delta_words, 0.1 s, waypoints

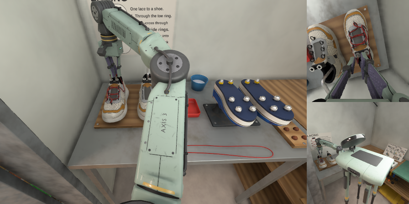R -177 326 582, 0 100 0, -96 0 28, 15. Base. Head -17 41. Camera 516, 0 66 75, 100 0 0

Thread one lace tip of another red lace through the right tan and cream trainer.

R up 8 tipaway 0 open 5 B500500501 E502500
